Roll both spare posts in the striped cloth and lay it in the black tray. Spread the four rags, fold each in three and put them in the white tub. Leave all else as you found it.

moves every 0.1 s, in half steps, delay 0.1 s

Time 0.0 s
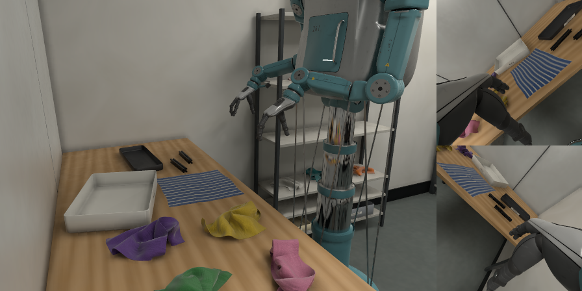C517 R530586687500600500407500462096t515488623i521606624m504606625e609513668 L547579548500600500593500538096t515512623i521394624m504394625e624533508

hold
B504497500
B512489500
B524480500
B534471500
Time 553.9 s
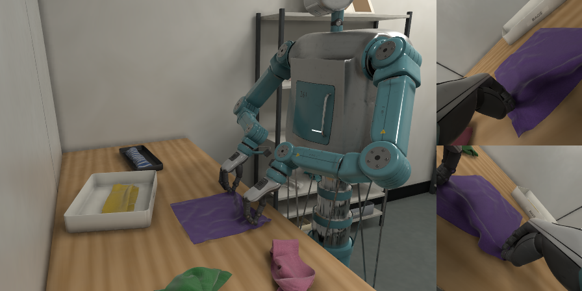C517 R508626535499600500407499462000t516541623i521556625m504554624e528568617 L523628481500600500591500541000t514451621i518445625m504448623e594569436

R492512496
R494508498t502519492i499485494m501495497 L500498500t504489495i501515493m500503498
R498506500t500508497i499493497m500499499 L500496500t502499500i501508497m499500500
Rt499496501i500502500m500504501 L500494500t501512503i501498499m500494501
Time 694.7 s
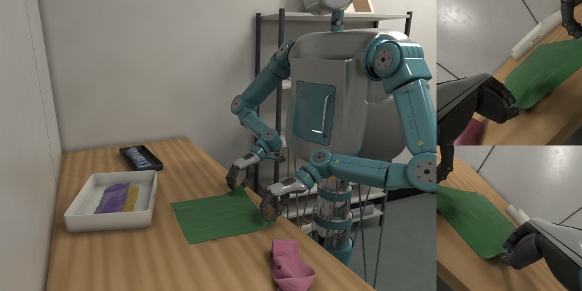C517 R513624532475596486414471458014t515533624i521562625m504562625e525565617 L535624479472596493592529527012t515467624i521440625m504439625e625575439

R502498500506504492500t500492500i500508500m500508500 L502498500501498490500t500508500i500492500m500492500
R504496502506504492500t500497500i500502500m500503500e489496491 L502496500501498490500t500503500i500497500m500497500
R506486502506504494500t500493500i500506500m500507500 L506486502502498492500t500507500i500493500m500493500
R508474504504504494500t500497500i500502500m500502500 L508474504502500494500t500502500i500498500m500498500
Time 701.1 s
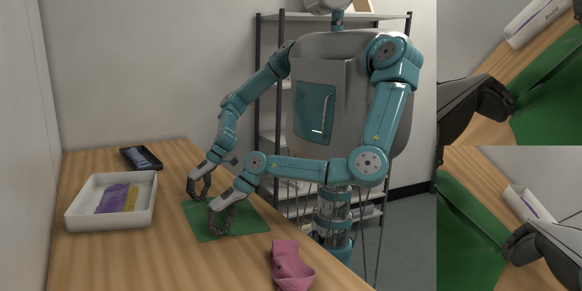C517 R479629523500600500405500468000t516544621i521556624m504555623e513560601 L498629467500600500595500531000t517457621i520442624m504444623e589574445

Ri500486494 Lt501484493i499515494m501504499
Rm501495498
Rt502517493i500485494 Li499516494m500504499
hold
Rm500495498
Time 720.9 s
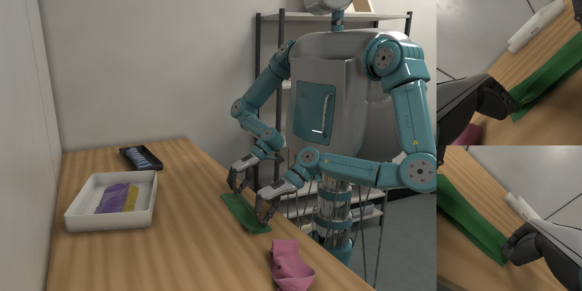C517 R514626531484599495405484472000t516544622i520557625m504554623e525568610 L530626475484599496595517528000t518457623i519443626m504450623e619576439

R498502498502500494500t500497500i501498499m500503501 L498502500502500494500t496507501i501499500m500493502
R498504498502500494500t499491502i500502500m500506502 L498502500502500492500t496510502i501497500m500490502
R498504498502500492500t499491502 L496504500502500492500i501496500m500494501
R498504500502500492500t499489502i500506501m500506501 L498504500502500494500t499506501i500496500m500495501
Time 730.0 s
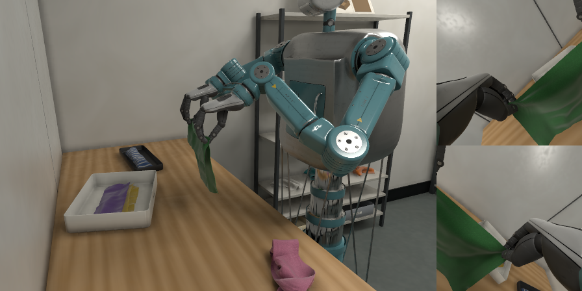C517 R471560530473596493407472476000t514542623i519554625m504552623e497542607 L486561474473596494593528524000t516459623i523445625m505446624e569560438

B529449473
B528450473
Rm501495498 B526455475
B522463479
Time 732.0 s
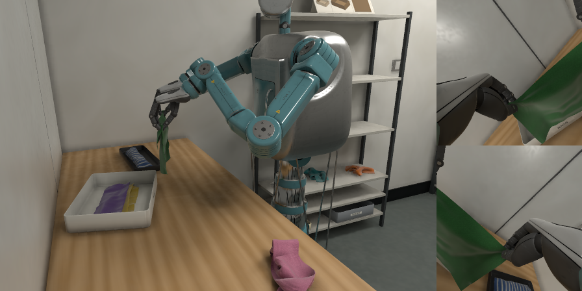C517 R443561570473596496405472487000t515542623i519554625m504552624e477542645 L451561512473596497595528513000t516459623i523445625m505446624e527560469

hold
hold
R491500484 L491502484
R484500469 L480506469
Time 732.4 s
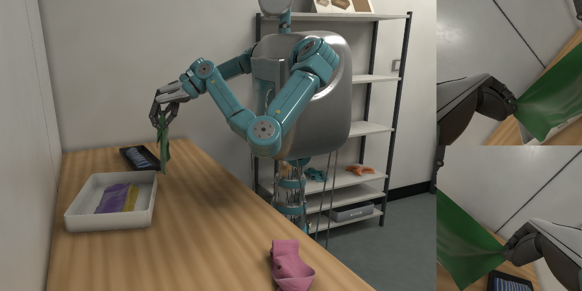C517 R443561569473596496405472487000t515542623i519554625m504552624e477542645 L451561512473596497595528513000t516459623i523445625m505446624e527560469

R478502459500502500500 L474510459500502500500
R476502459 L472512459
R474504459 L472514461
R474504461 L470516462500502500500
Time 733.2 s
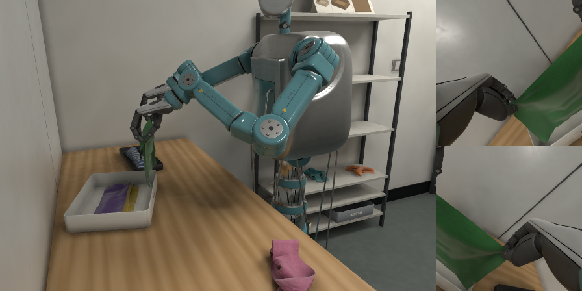C517 R433562554473596497404473489000t515542623i519554625m504552624e474542630 L439567496473596497596527511000t516459623i523445625m505446624e530558463

R465514480e497496482 L463530482
R463522486e497496488 L463534488
R464534492 L464542492
R464544496500500500500 L462546496
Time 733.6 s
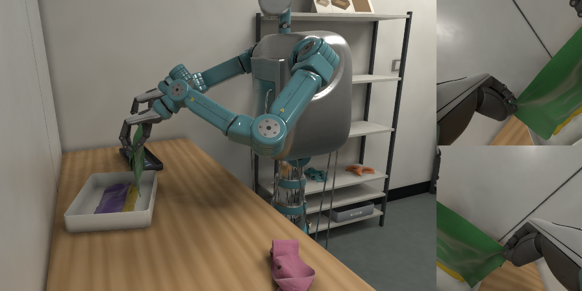C517 R425566550472596497404472490000t515542623i519554625m504552624e473541626 L431573493473596497596527510000t516459623i523445625m505446624e529558464

R464550500 L464550498
R464548500 L466546500
R468542500 L468540500500500502500
R470534498500500502500 L470532498498500504500
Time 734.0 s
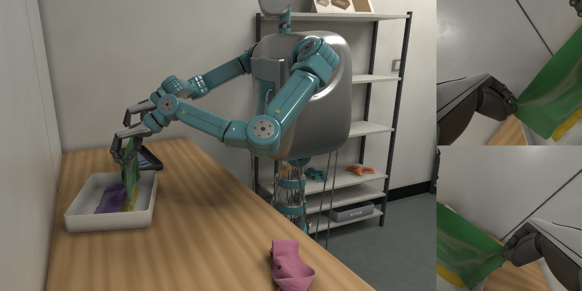C517 R418575550473596497404473490000t515542623i519554625m504552624e474544624 L424582492473596497596527510000t516459623i523445625m505446624e526559469

R472528497498500504500 L472528497
R474526497498500504500 L474526497500500504500
R474526497500500504500 L474526497500500506500
R474528497500500506500 L474526495
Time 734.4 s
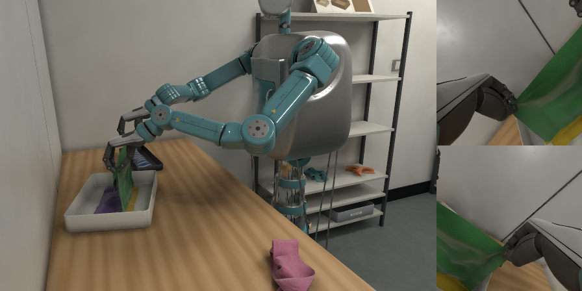C517 R412581549471596497405471490000t515542623i519554625m504552624e475546622 L418589492471596497595529510000t516459623i523445625m505446624e524559472

R474530497498500506500 L472528497498500506500
R470532498498500506500 L472530497498500506500
R466532498498500506500 L472532497500500506500
R466534496498500508500e503500478 L470532496500500506500
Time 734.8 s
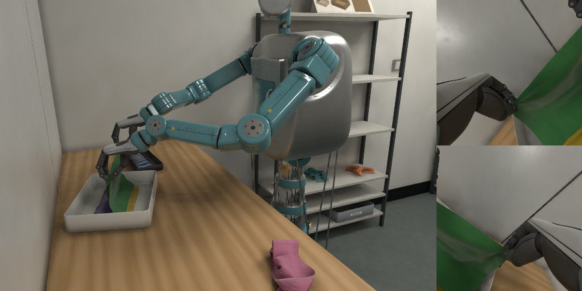C517 R406588548467595497406467491000t515541623i519554625m504552624e476547620 L412595491467594496594533510000t516459623i523445625m505446624e521559476

R466536496500500508500e503500476 L468532496498500508500
R466536496500500506500 L470532498498500508500
R470536498498500506500 L476532497500500506500
R476534497498500506500 L480528497500500506500
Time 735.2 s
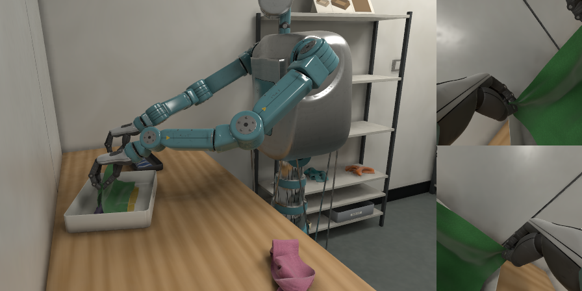C517 R399595548463593497408463491000t515541623i519554625m504552624e477548614 L406601491463593496592537510000t516459623i523445625m505446624e517558482

R484532499498500506500 L486526497498500506500
R492528498 L490526499
R494526500 L494522500
R496524500 L498518500
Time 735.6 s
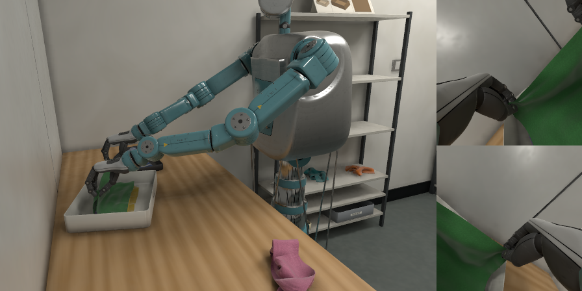C517 R395602547460591496409460491000t515541623i519554625m504552624e479550609 L402608490460591496591540509000t516458623i523445625m505446624e514557487

R498522500 L498516500
R500518498 L498516498
R500510500 L500510500
hold
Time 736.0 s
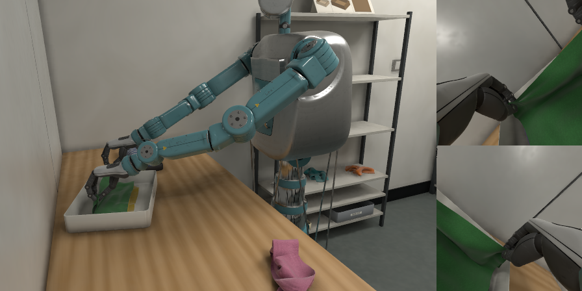C517 R394606547460591496409460491000t515541623i519554625m504552624e480551606 L402611490460591496591540509000t516458623i523445625m505446624e512555490

hold
R500500500
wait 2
R506500500 L504500500
R512502501 L510500501
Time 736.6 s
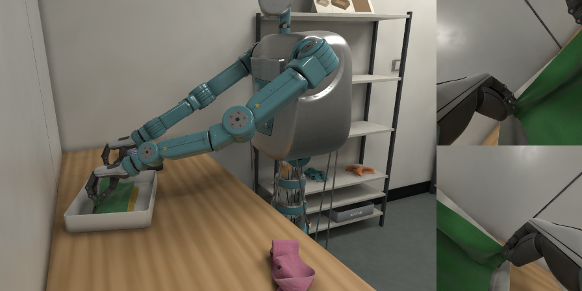C517 R394607547460591496409460491000t515541623i519554625m504552624e480551606 L402611490460591496591541509000t516458623i523445625m505446624e512556490

R516504503 L514502501
R516504503502500498500 L514502501500500498500
R518506501 L516504501
R520508503500500498500 L516504501502500498500
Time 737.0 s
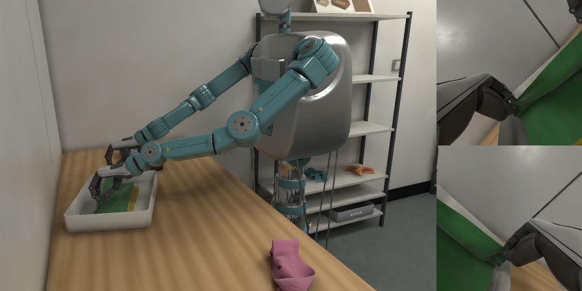C517 R398607548460592496409460491000t515541623i519554625m504552624e481552609 L405611490461592495591540509000t516458623i523445625m505446624e515559488

R522512503500500498500 L518506501502500498500
R524514503500500496500 L520506501500500498500
R526516503 L522510503500500496500
R526518505500500496500 L520514503
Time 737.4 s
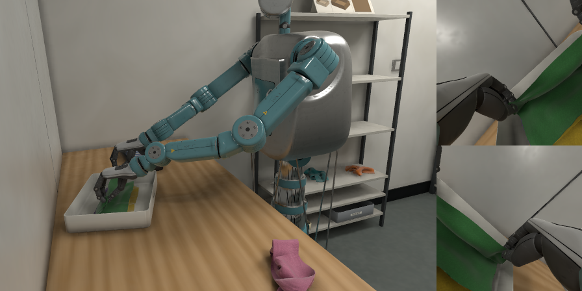C517 R402609548462592496408462491000t515541623i519554625m504552624e482555612 L408613491462592496592539510000t516458623i523445625m505446624e519562485

R524520503e504506508 L518516503500500496500
R520522501502500496500e502504504 L516516501502500496500
R516522501e504506502 L514516501
R514522501 L512520501500500498500
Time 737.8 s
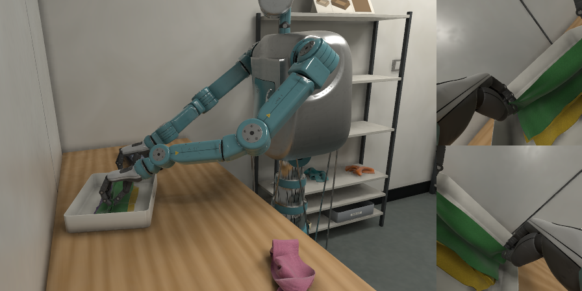C517 R407614549464593497407464491000t515541623i519554625m504552624e483556614 L413616491464593497593536510000t516459623i523445625m505446624e522564484

R512520501500500498500 L508516502500500498500
R510522501 L508516502
R508520500500500498500 L506516502
R506518500 L504516500
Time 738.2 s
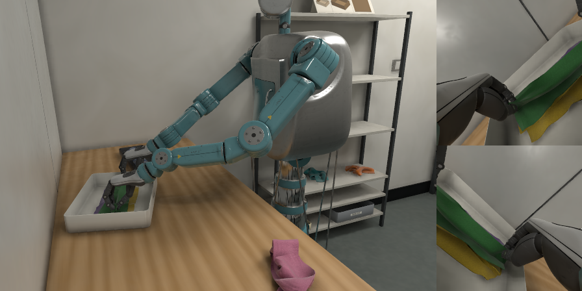C517 R410619549466594497407465491000t515541623i519554625m504552624e484558614 L415620491466594497593535510000t516459623i523445625m505446624e523566484

R504510500
L500504500500500498500
hold
hold
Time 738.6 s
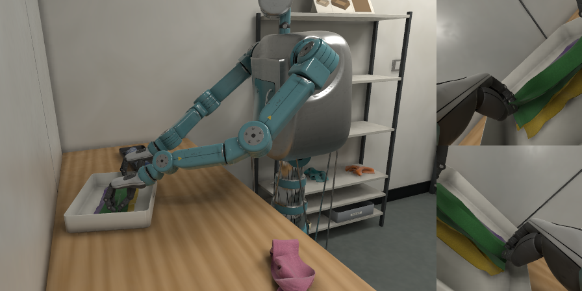C517 R411620549466594497407466491000t515541623i519554625m504552624e485559613 L415621491466594497594534510000t516459623i523445625m505446624e523566485

hold
R498500500500500496500t503520492i501485494m501496498 L500498500500500496500t501480492i497514494
R496500500500500492500t502510496i502493497m500500499 L500498500500500492500t500491496i498507497m500501499e489486491
R496500498501500490500t501498500i502502500m500505501 L498498500502500492500t499502501i498499500m500497501
R496500498501500490500t500495501i501504500m500506501 L498500498501500490500t499507501i499497500m500495501
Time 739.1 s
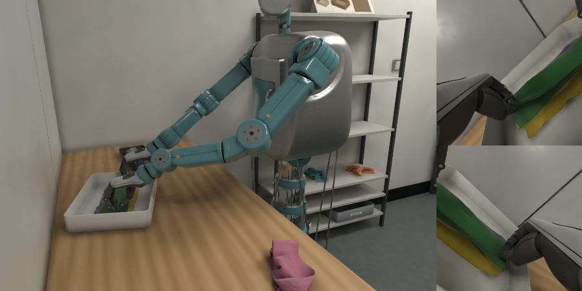C517 R410620549468595496406468491000t515541623i520554625m504552624e485559613 L415621492469595497594531510000t516458623i522444625m505446624e522564485

R496500498501500490500t500490501i500507500m500510502 L498500498501500490500t499510501i499494500m500493501
R496500500502500492500m500505501 L498498500501500490500t500508501i500496500m500496501
R498500500502500492500t500493501i500506501m500506501 L498500502501500490500t500506500i500494500m500495500
R498500500499500490500t500497500i500503500m500502500 L498498500502500492500t500503500i500497500
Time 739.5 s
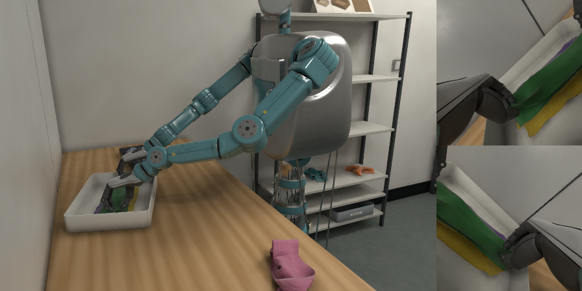C517 R410621549475597498404475490012t515533624i521560625m504561625e484557611 L415621491475597497596525510012t515467624i521440625m504439625e519561484

R496500500499500490500t500496500i500504500m500504500 L498500500502500492500t500504500i500496500m500496500
R496498500501500490500t500498500i500502500m500502500 L498500498499500490500
R496498498501500490500t500495500i500505500m500505500 L498500500499502490500t500504500i500496500m500496500
R496500500501500490500t500497500i500502500m500503500 L498500500501500490500
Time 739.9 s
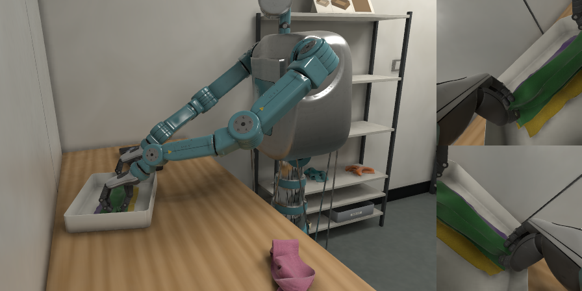C517 R409621549483598498402483490021t515529624i521565625m504565625e483555610 L415621491483598498598517510021t515471624i521435625m504435625e516559485

R496502498501500490500t500495500i500505500m500505500 L498498500501500490500t500505500i500495500m500495500
R496500498502500492500t500498500i500502500m500502500 L498498500501500490500t500503500i500497500m500498500
R496498500500500492500t500495500i500505500m500505500 L498500498501500490500t500505500i500495500m500496500
R496498500500500492500t500498500i500502500m500502500 L498500500502500492500t500503500i500497500
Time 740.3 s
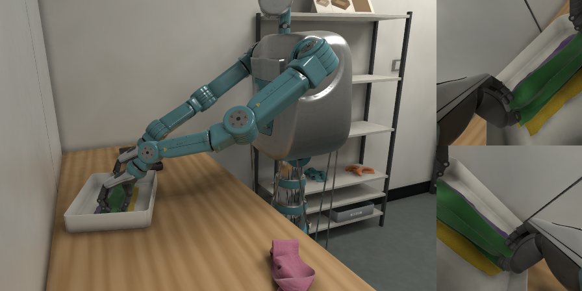C517 R409621549489599499401489490029t515525624i521569625m504569625e482553607 L415621491490599499599510510030t515476624i521431625m504431625e513555487

R498492500t500497500i500503500m500503500 L498490502t500503500m500497500
R502484500t500498500i500502500m500502500 L502484500i500498500m500498500
R504476502t500498500 L504476498
R504472502500500502500 L506470500500500502500
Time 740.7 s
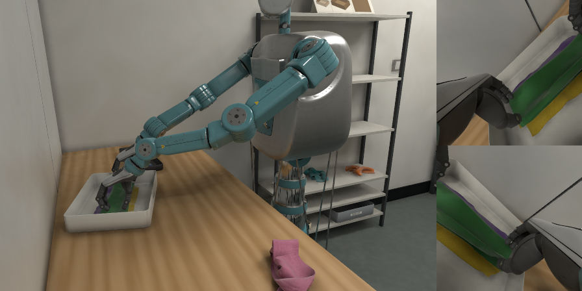C517 R409618549492600499401492490036t515522624i521572625m504573625e481552607 L415619491492600500599508510036t515479624i521427625m504427625e512554487

R506466502500500504500 L508464502498500504500
R510458501500500504500e490492531 L512458501498500504500
R518450501500500506500e488490537 L518450501500500506500
R526448503500500506500 L526448503500500506500
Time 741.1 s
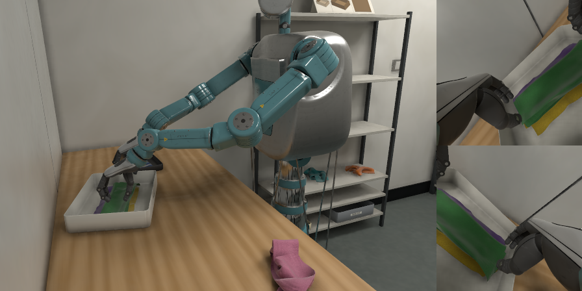C517 R410611549490599499401489490037t515521624i521573625m504573625e479551612 L416611492490599499599510510037t515479624i521427625m504427625e516556482

R532450504498498506500 L532448502500498506500
R536452508498496504500 L534450502498496504500
R543454510500496502500 L540454500498496504500e530504464
R547456512500494502500 L544458498500496502500
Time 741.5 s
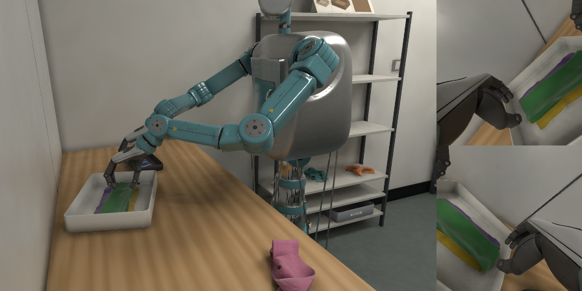C517 R417600550485599498402485488037t515521624i521573625m504573625e478551621 L423600492485599498598515512037t515479624i521427625m504427625e523559474

R551460515500494502500 L550462495500494502500i500501500
R555464517500494502500 L552464493500494502500
R555468519 L552468493500496500500
R555472519500496500500i500499500m500499500e502496534 L552470493500496500500m500501500
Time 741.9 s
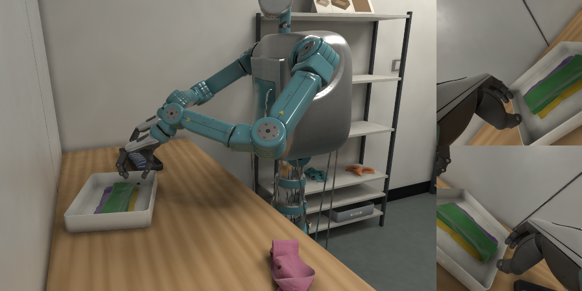C517 R427593553484599497403483485037t515521624i521573625m504573625e478551629 L432593491484599497597517515037t515479624i521427625m504427625e530560467

R553476517500496500500e502496532 L550474493500496502500t501496500i500501500
R547480516500496502500e501498526 L544480494500496500500t501500500
R529490511e503500514 L526488495
R510496503e500500504
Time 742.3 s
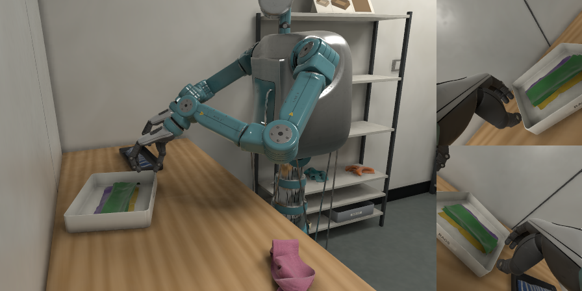C517 R438587557482598496403482482036t515521624i521572625m504572625e479550636 L443587489483598497597517518034t515478624i521428625m504428625e537561461

Re500500498 L500500500500500500500t500501500
hold
L500500502
B499503501
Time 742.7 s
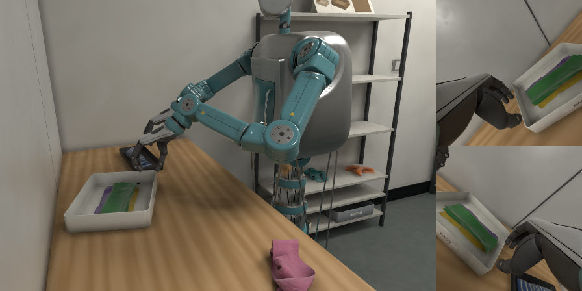C517 R439587557483598496403482482036t515521624i521572625m504572625e479550636 L443587489483598497597517518036t515479624i521428625m504428625e538561461

B497509502
R500500498 B494519505
B490530508
B487539510
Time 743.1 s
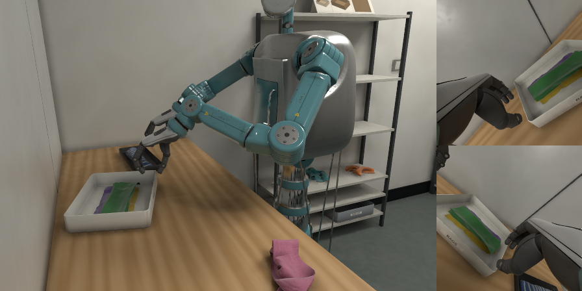C517 R442587551483598496403482481036t515521624i521572625m504572625e481550632 L447587484483599496597517519036t515479624i521428625m504428625e541561457

B484547511
B482553513
B480557515
B479561516
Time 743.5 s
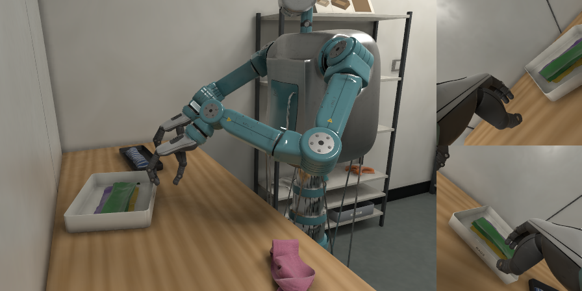C517 R455587527483598495404482477036t515521624i521572625m504572625e490550612 L463587460483599496596517523036t515479624i521428625m504428625e556561439

B478563516
B479563516
B479561516
B480557515
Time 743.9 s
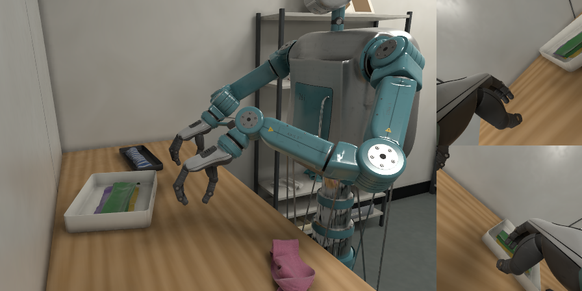C517 R473587497483598495405482473036t515521624i521572625m504572625e504550584 L484587430483598495595517528036t515479624i521428625m504428625e578561414

B482552513
B485546511
B487538510
B490530508
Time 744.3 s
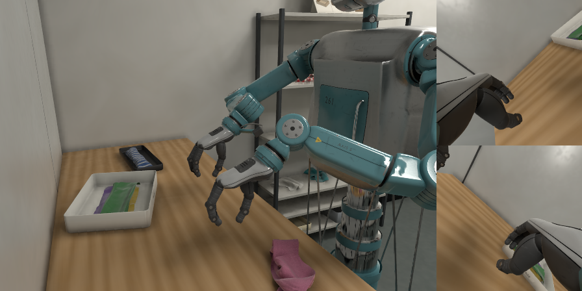C517 R489587474483598494407482469036t515521624i521572625m504572625e517550560 L503587407483598495593517531036t515479624i521428625m504428625e598561394

B493520505
B497510503
hold
hold
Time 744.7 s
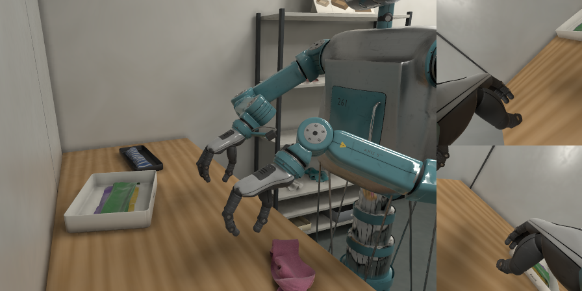C517 R495587466483598494407482468036t515521624i521572625m504572625e522550551 L509587400484598494593517533036t515479624i521428625m504428625e606561386

hold
hold
hold
hold
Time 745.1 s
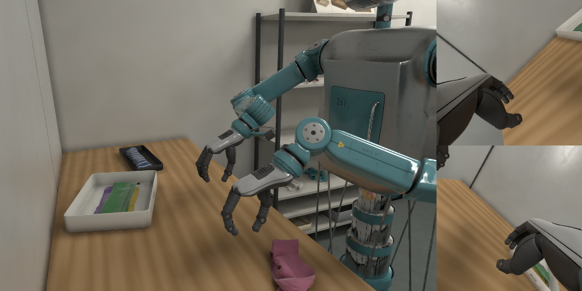C517 R494587466483598494407482468036t515521624i521572625m504572625e522550551 L509587400484598494593517533036t515479624i521428625m504428625e606561386

R502500500
R510502493500498500500 L502504498500506500500
R519504487498494502500i500501500 L506506496500514498500i500499500
R525504485498492502500 L508510492500518498500t500499500i500500501
R529506484498492502500 L508510492500520498500
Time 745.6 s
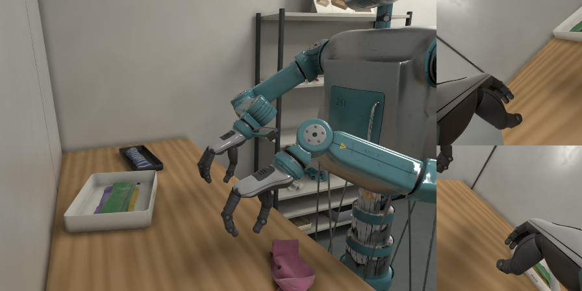C517 R495587465483598493407482467036t515521624i521572625m504572625e523551550 L509587400484599495594517530036t515479624i521428625m504428625e607561385

R529506482500492502500 L508510494500522498500
R531508482498492504500m500501500 L508512494500522496500i500501499
R533508480498490504500 L508512492500524496500i500500499
R533508480498490502500 L510512491500524498500
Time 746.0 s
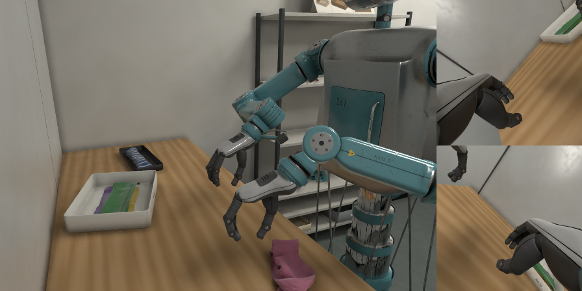C517 R501588462482598492410480462037t515521624i521573625m504572625e524553548 L511589398485599497598516516035t515478624i521428626m504428625e610558381

R533508478498490502500 L510512491500526498500
R535510478498488504500 L510516493500526496500i500499500
R537512478498488504500e505506486 L508516494500526496500t500496500i500502500m500501500
R537510478498488504500 L510516493500528498500t500499500i500501500
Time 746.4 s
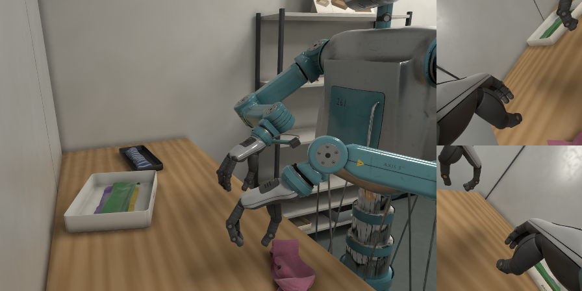C517 R509590457480597488414477454037t515521624i521573625m504573625e525555546 L513592397487599499599513495035t515478624i521428625m504428625e613555378

R537510476498488504500 L510516493500530498500t500497500
R539512476498488502500t500499500i500501500m500501500 L512516493500530496500t500501500
R537514476498488502500 L510518495500530496500
R537514476496488504500 L510518493500530496500i500499500m500499500
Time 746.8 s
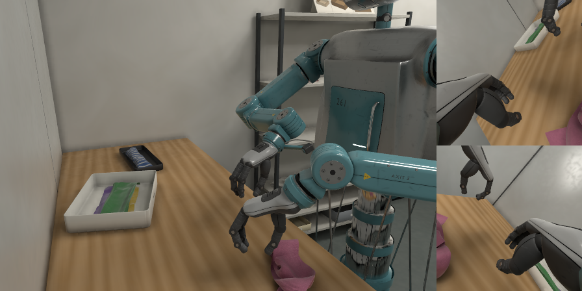C517 R516592452478597486418474448037t515521624i521573625m504573625e527557543 L515596396489599501597511477032t516476624i521429625m504429625e614553376

R537516478496488504500 L510520493500530496500i500501500m500501500
R537516478498488504500 L510520495500530496500i500501500
R537514476498490504500e509506482 L510520499500530496500
R535514476498490504500e509506480 L510518499500530496500
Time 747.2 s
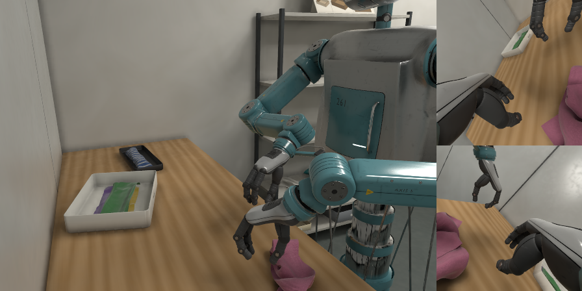C517 R524595447477596482425470441039t515520624i521574625m504574626e530560540 L517600394492600503589508455032t515477624i521430625m504429625e612552375

R535516476496492504500e513512479 L510518497498530498500t500497500i500501500
R535518478496496504500e519516481 L510520497498530498500t499500500i500500501
R535518478494498504500e521516479 L510522499498530498500
R533518478494498504500 L510520499498530498500t500501500
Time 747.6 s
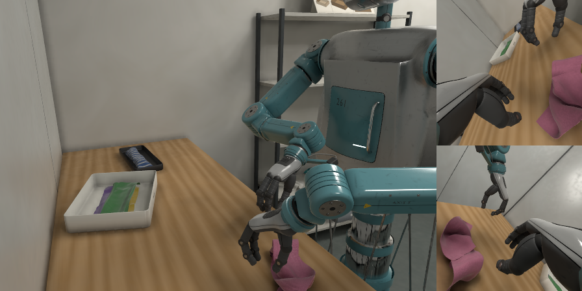C517 R532599442475594478429467438039t515520624i521574625m504574626e532562535 L519604394495600504577506437031t515476624i521430625m504430625e609552377

R533520478496498504500 L510522499498530498500
R531518478496496504500 L510520499498528498500i500500499
R529520480496496504500 L510520499498528498500
R529520480496498504500 L510520499496526498500
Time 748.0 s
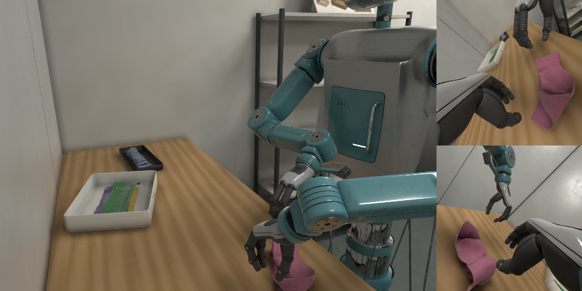C517 R538602437472593475431463438039t515520624i521574625m504574626e537566531 L521608394497600503562504422032t515476624i521430626m504430625e605552379

R527520483496498504500 L508520502498526498500
R527518483 L510520499498524498500
R525518483496498502500 L508518502498524498500
R523518483496498504500 L508518502498522498500
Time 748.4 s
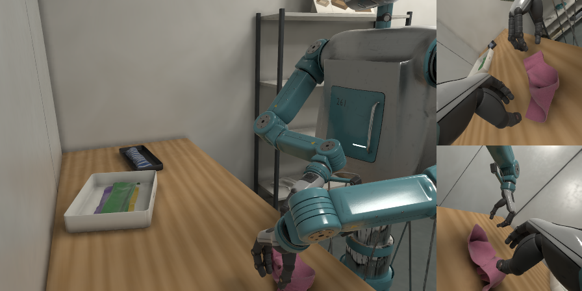C517 R544606433470591472433459438039t515520624i521574625m504574626e542568528 L523613394498600502546503411032t515476624i521430625m504430625e601552381

R521518485496498504500e513504485 L506516502498520498500
R519514487 L508516502498520498500
R519514487498498502500 L508516502498520500500
R517514489498498502500 L506514502498516500500
